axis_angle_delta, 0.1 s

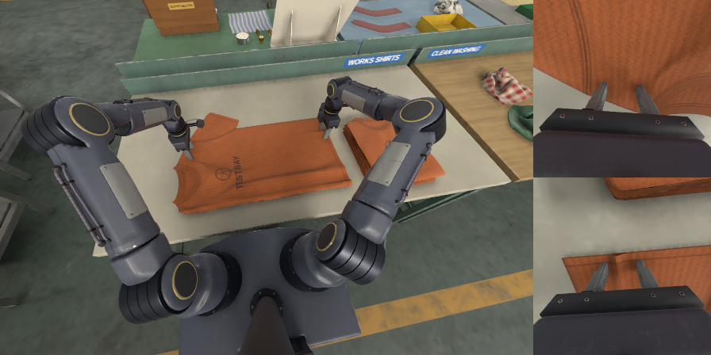R 581 -375 14, 0 0 -100, -100 0 0, 50. L 573 226 14, 0 0 -100, -100 1 0, 50. Base. Camera 37 -12 672, 47 -8 -88, -18 -98 0

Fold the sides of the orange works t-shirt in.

right position: -0.1 0.0 -0.4; rotation: 0.27 0.96 0.05 0.2; gripper: 4.9
left position: -0.1 0.0 -0.3; rotation: 0.06 0.99 0.10 0.3; gripper: 5.0
